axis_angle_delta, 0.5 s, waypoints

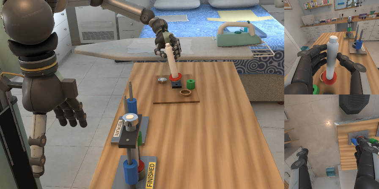R 433 -439 1162, 0 0 -100, 0 100 0, 126, tips 0 -75 145, 23 74 147, 0 74 147, -23 74 147. L 563 317 1061, 31 -92 -24, -94 -26 -22, 23, tips 0 21 144, 23 -19 147, 0 -19 146, -23 -19 146. Base. Camera 699 -846 1494, -20 86 -47, 98 19 -6

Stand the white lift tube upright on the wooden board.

right position: 0.0 -0.1 -0.1; rotation: 0.50 -0.86 0.02 0.1; index: 0.0 0.0 0.0; middle: 0.0 0.0 0.0; ring: 0.0 0.0 0.0
left position: -0.2 -2.3 -0.8; rotation: -0.65 0.74 0.17 14.0; gripper: 0.8; thumb: 0.0 -1.0 -0.4; index: 0.0 0.8 -0.2; middle: 0.0 0.7 -0.2; ring: 0.0 0.6 -0.2
base: 0.0 0.1 0.0
